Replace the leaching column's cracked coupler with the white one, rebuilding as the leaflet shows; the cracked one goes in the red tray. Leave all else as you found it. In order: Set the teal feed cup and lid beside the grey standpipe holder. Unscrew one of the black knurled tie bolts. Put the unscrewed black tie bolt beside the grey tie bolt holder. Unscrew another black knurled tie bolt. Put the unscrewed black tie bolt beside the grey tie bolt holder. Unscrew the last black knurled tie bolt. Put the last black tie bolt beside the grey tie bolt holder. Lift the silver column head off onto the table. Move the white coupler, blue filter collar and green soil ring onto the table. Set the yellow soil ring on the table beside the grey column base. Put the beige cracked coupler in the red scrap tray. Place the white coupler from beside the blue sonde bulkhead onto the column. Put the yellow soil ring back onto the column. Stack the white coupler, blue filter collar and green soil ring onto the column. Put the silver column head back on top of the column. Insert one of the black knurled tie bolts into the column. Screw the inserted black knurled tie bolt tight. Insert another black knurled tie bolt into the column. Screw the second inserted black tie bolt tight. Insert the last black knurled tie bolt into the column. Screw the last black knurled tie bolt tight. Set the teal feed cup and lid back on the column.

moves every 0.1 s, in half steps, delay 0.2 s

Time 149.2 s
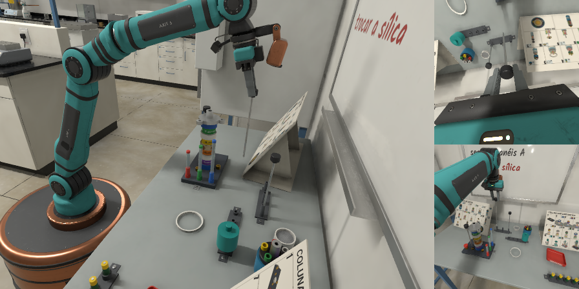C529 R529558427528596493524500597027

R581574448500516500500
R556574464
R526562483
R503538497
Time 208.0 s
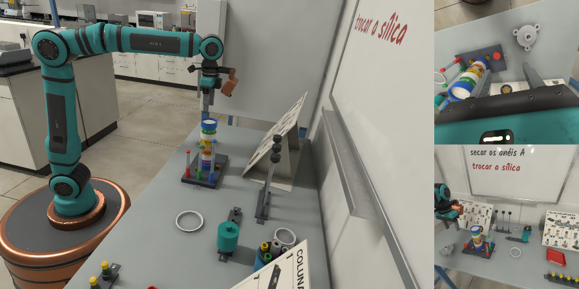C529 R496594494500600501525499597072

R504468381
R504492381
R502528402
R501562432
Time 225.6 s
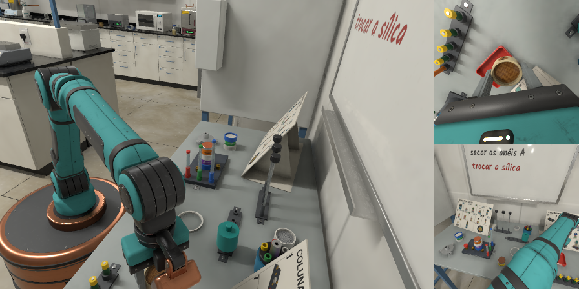C529 R477626328500600500584500554059

R492504474
hold
R499498502
hold
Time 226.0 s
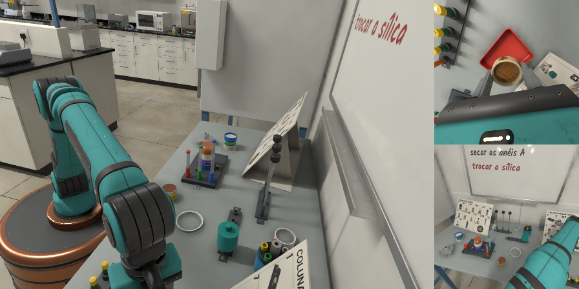C529 R475629319500600500587500550059

hold
hold
R498496503500502500500
R498494503
R500494504
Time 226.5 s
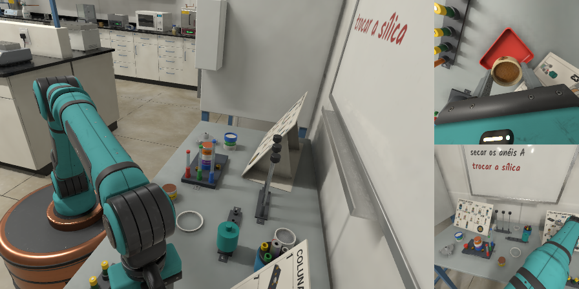C529 R475629319500600500587500550059

hold
hold
hold
R496520503
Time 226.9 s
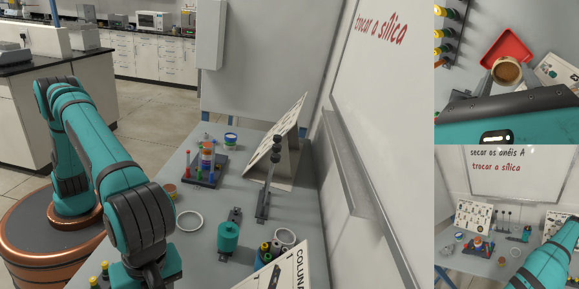C529 R475629319500600500587500549059

R495544504
R495564504
R498564503
R498552503
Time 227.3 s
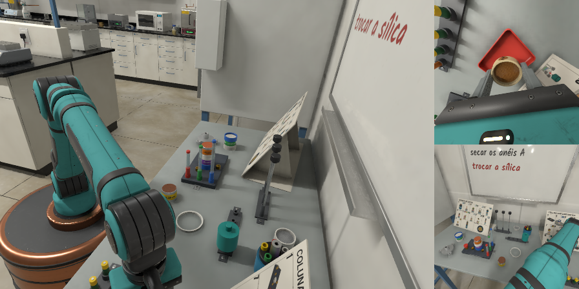C529 R475634319500600500587500549059

R498540503
R498528503
R498522503
R499512502
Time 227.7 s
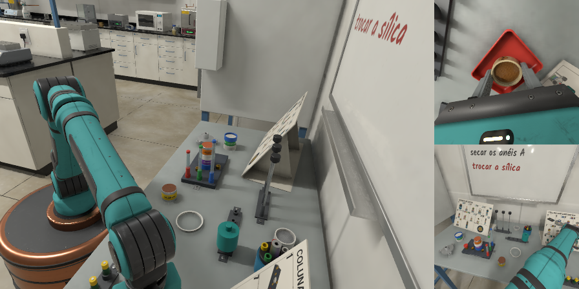C529 R475644319500600500587500549059

hold
hold
R499498502500500500511
hold
hold
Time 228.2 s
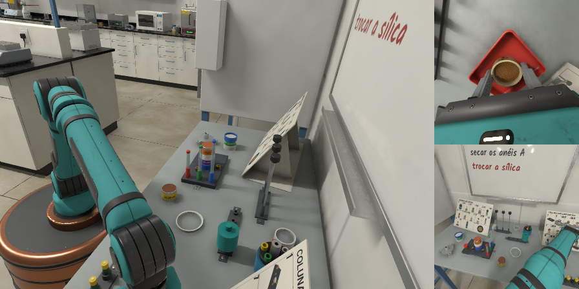C529 R475646319500600500587500549059

hold
R498490503
R498466503
R499436506
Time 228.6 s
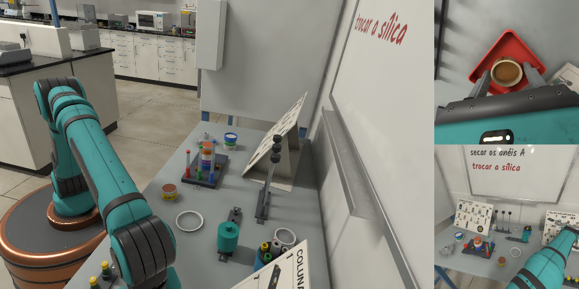C529 R475647319500600500587500549070

R500404512500500500503
R505388524500494500500
R522394547498474499500
R537414572498452496500
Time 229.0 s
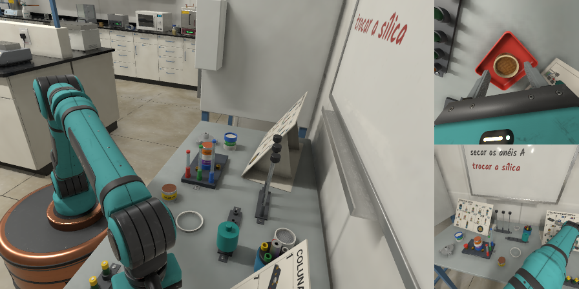C529 R475635321500600500587500549073

R552438594496436495500
R559456605496430495500
R564466607497428494500
R568470607498428494503
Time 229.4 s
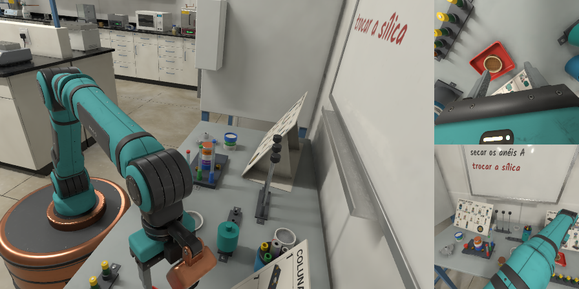C529 R482621333502600499569500572073

R575474601498426494500
R582478597497424495500
R593484587500430494500
R602488578501436494500
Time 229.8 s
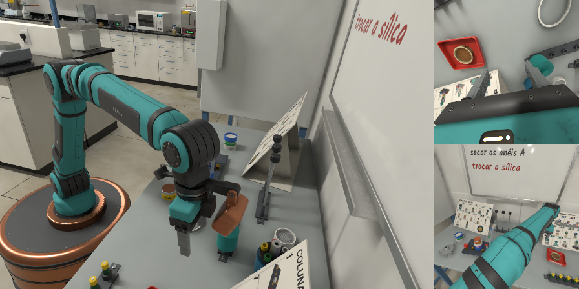C529 R495616352506600498530500595076

R611494566501444494500
R618498556502450494500
R622504545502454494500
R622508537503456492503
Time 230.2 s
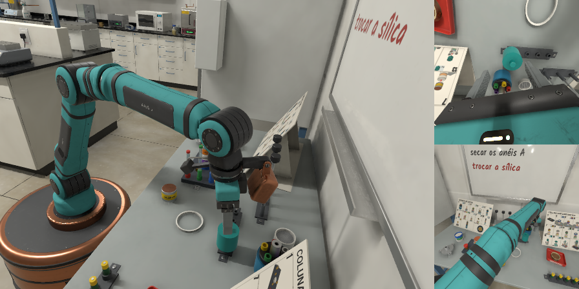C529 R514614365509600501490500600076

R624510532502456492500
R620510530502458494500
R608520530502462494500
R590532528502470496500
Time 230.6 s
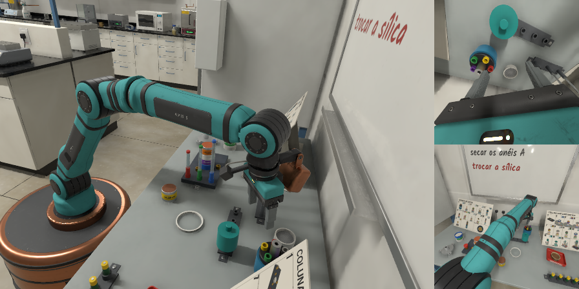C529 R536616372512599505463500593079

R567544527502478496500
R551552524499486497500
R536554522
R526548519500496500500
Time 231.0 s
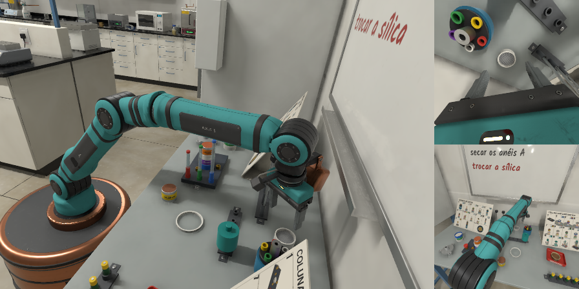C529 R552623376512599508447500585079

R514530512500498500500
R506514506
hold
hold
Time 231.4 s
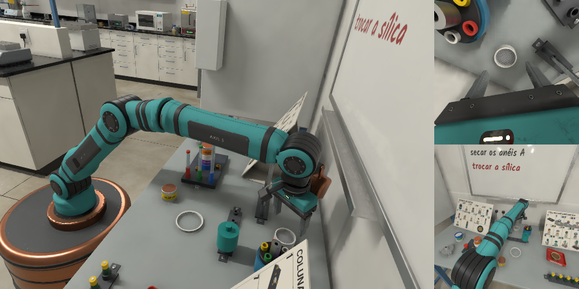C529 R557631379512599508444500583079

hold
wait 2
R499516502
R499536502
R499554502
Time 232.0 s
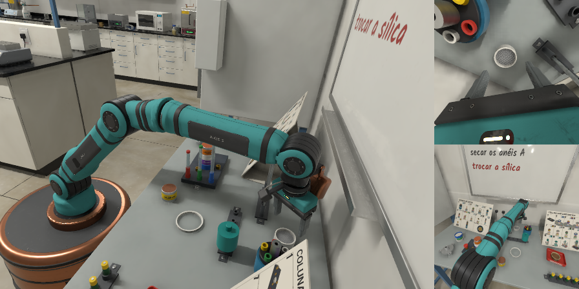C529 R557631379512599508444500583079

R500554500
R499548502
R499538502
R498528503
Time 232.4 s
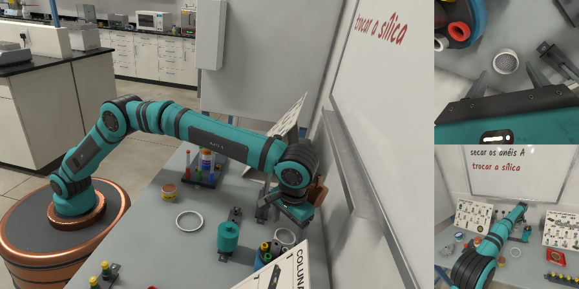C529 R557639379512599508444500583079

R499522502
R499512502
R499504502
hold
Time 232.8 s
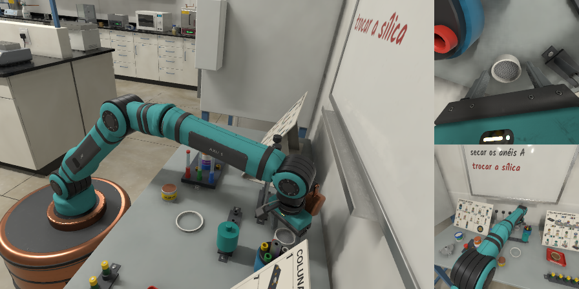C529 R557646379512599508444500583079

hold
R499496502500498500477
hold
hold
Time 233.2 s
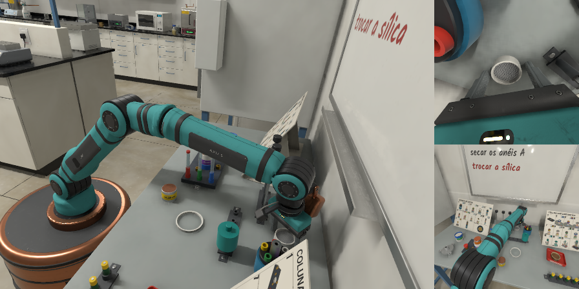C529 R557647379512599508444500583079

hold
R497482501
R496454499500502500496
R494422498
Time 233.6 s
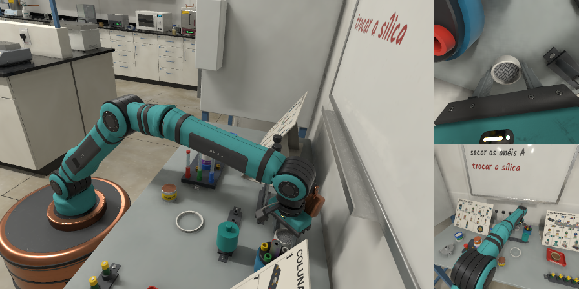C529 R557647379512599509444500583058

R491400499
R486392496
R476392489500504500500
R458396479500514500500
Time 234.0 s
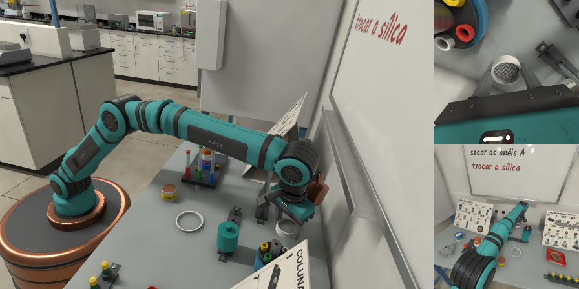C529 R556634378512599508444500583058

R434404469500526500500
R414412472500534500500
R398420488500538500500
R395432513500540500500
